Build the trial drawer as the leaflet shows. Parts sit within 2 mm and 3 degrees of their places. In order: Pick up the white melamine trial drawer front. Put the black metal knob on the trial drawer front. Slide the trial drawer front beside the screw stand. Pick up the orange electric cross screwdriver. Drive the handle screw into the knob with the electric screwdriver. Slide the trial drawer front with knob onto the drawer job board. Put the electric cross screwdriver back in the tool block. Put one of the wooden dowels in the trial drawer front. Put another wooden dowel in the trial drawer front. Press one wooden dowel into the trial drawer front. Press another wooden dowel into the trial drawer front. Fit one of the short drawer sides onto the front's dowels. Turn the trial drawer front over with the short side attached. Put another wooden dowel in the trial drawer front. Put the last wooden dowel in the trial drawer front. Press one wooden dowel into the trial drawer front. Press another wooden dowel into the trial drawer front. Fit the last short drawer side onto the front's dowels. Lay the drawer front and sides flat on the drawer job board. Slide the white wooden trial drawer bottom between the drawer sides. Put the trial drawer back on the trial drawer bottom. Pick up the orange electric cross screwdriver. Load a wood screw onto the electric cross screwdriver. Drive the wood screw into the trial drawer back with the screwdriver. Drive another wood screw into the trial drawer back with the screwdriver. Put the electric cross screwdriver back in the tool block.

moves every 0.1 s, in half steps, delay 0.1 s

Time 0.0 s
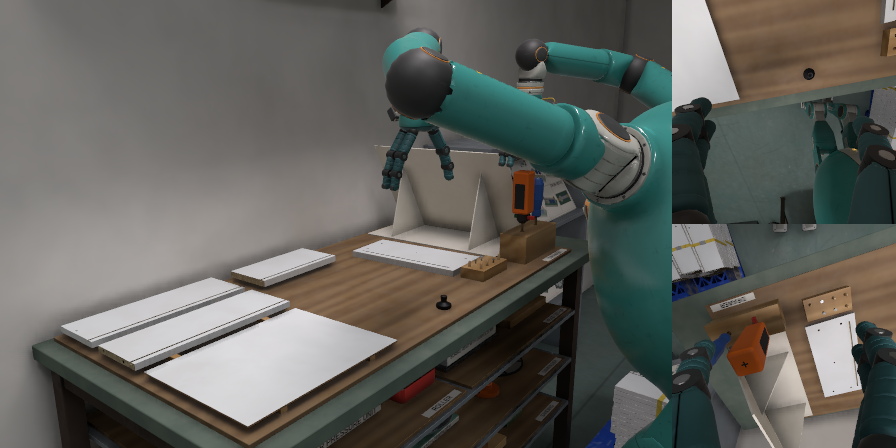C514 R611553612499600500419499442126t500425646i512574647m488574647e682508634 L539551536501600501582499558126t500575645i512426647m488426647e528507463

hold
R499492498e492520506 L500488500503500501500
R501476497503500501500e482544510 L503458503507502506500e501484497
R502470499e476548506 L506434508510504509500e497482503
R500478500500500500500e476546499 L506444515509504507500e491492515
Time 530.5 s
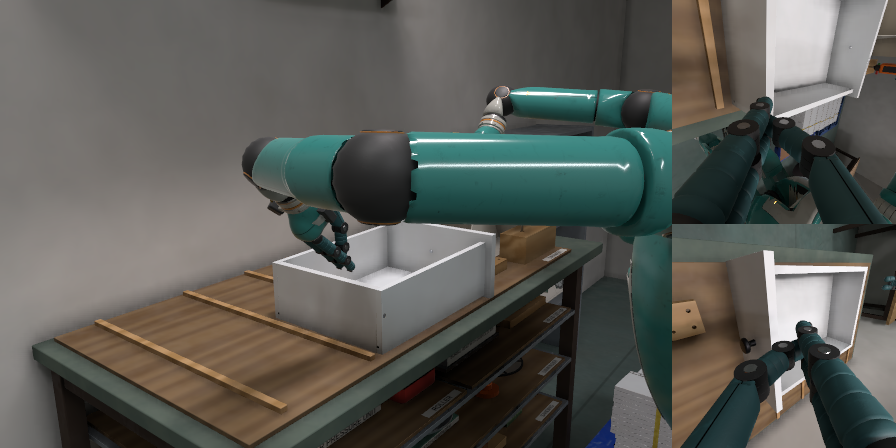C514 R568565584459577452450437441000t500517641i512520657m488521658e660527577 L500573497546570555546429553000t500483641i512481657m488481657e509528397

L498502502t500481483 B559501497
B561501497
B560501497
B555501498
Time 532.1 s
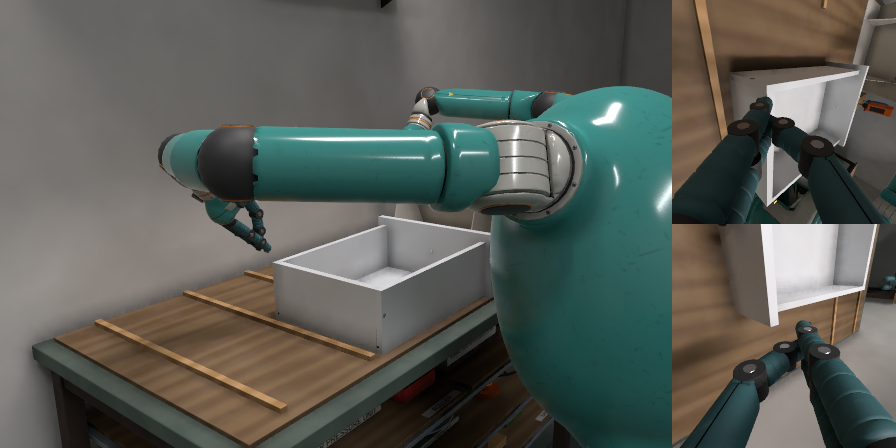C514 R533566615458577452449437442000t500517641i512520657m488521658e624527608 L463573529547570554546428552000t500483641i512481657m488481657e470528431

Rt500516486 Lt500482483
Lt500480481
Lt500482484 E512503
Lt500482483 E538511
Lt500481483 E571520
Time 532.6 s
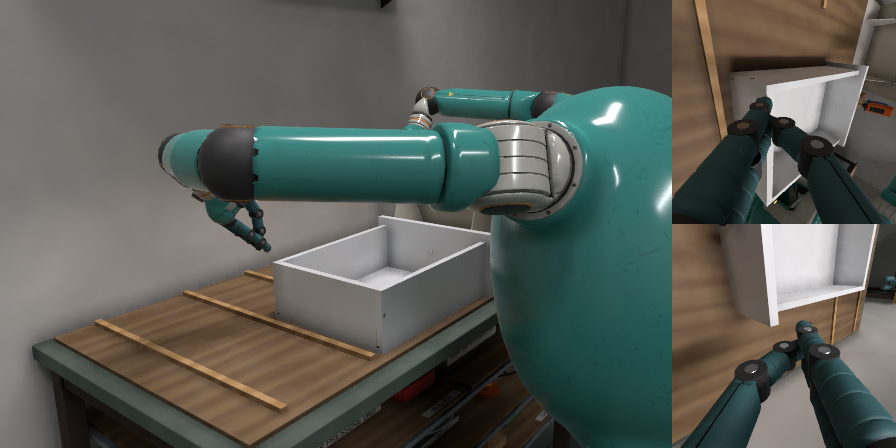C514 R533565615458577452449437442000t500517641i512520657m488521658e624527608 L463573530547570554546428552000t500483641i512481657m488481657e470528431

E596527
E604529
Rt500518484 Lt500480482 E592526
Rt500520482 E562518
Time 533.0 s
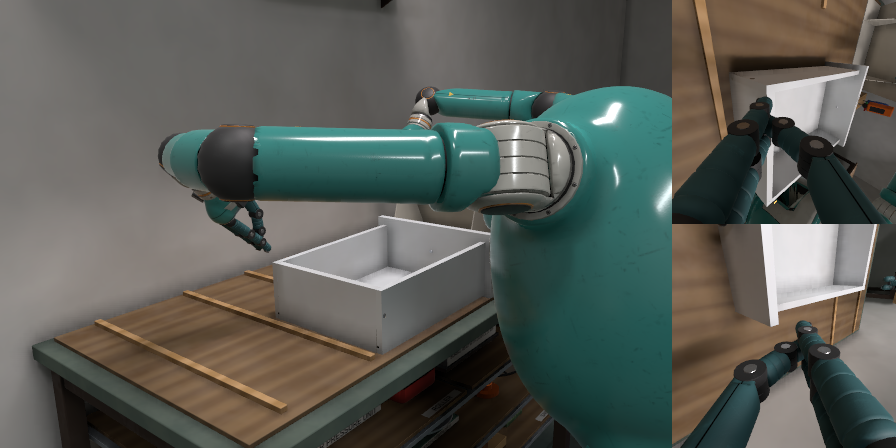C514 R533566615458577452449437442000t500518641i512520657m488521658e624527608 L463573530547570554546428552000t500483641i512481657m488481657e470528431

Rt500516485 Lt500482484
Rt500516485 Lt500483485
Lt500483484
Rt500515486 Lt500482484
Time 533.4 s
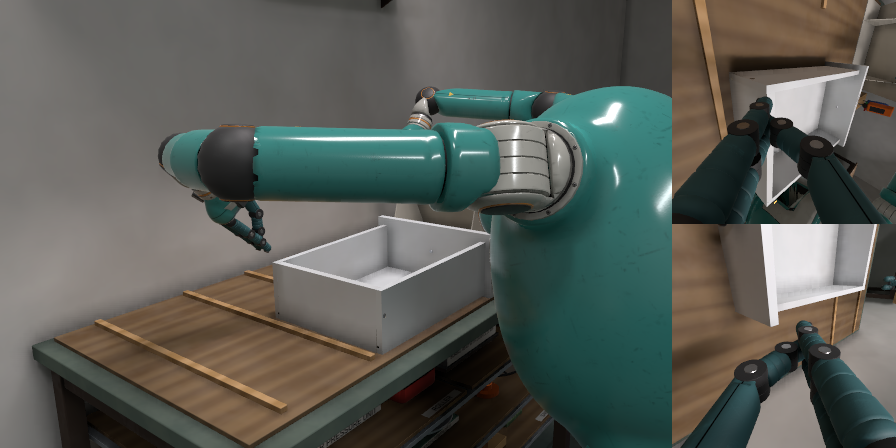C514 R533566615458577452449437442000t500518641i512520657m488522658e624527608 L463573530547570554546428552000t500482641i512481657m488481657e470528431

Rt500518484
Rt500519484 Lt500481483
Rt500518484 Lt500482484
Re500488500
Rt500516486e500474497 Lt500481483
Rt500517485e501468496 Lt500482484
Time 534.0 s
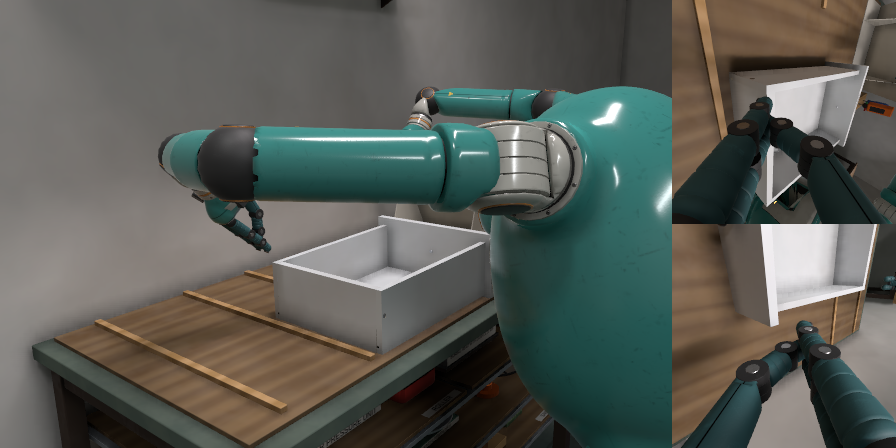C514 R533566615458577452449437442000t500519641i512520657m488522658e624526608 L463573530547570554546428552000t500482641i512481657m488481657e469528431

Rt500516485e498466496
Rt500517484e498470496 Lt500481483
Rt500517485e497470495 Lt500482484
Rt500515487i500495499e495470493
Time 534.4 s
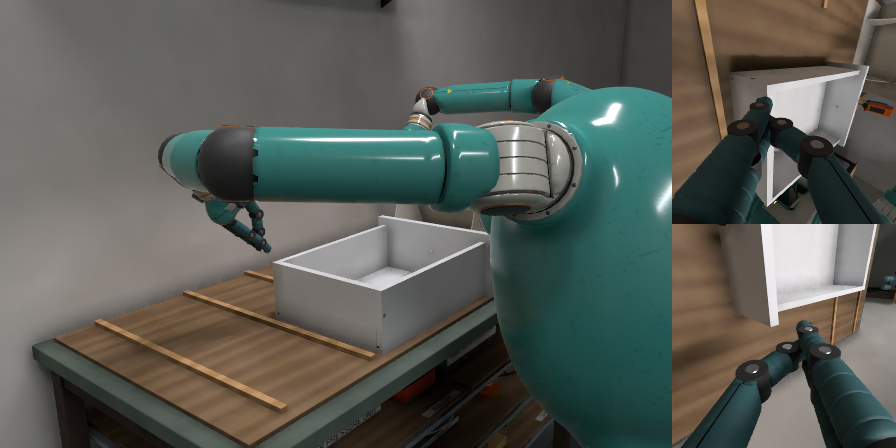C514 R533566615458577452449437442000t500519641i512520657m488522658e623519607 L463574530547570554546428552000t500482641i512481657m488481657e469528431

Rt500516486e494468492 Lt500481483
Re492472494 Lt500482484
R500500500t500516487e494470492
Re491472492 Lt500481483
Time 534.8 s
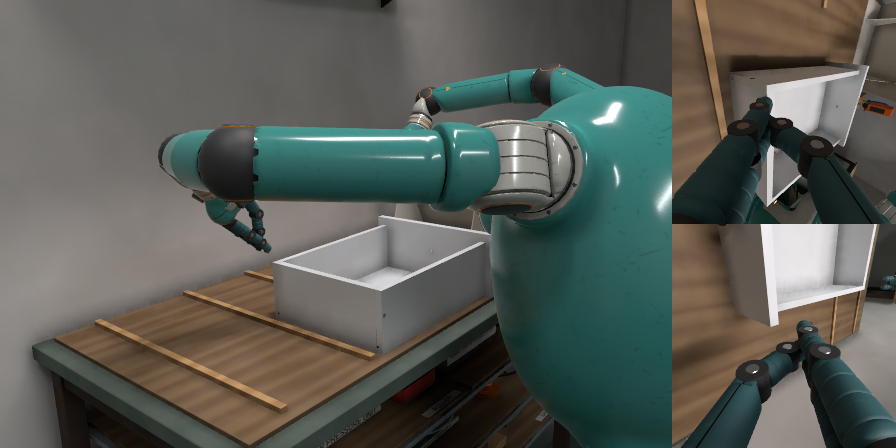C514 R533566615458577452449436442000t500519641i512521657m488522658e622512606 L463574530547570554546428552000t500482641i512481657m488481657e470528431

Re489472491 Lt500482484
Re492476491
Lt500481483
Rt500517486 Lt500482484
